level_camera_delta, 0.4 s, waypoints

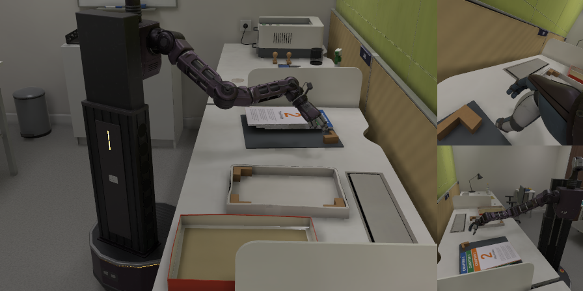R 398 714 1699, 43 89 12, 36 -5 -93, 50, tips 12 8 104, 20 70 105, 6 71 105, -8 33 55, -18 33 50. Base. Camera 812, 0 42 91, 100 1 0

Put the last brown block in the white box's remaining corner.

R529514538512522477499t500500500i500500499m500500500r500500500l500500499 B500500500
